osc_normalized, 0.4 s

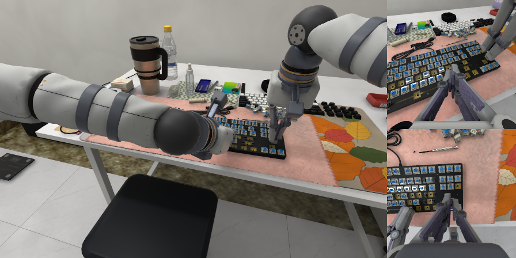R 596 -63 815, 17 0 -98, -1 -100 0, 3. L 569 48 795, 78 -27 -57, -33 -94 0, 0. Camera 169 24 1101, 78 22 -58, 27 -96 0

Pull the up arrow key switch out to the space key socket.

[-0.006, 0.035, 0.005, 0.004, -0.013, 0.000, 0.99, -0.014, 0.019, 0.033, 0.000, 0.000, 0.000, 1.00]
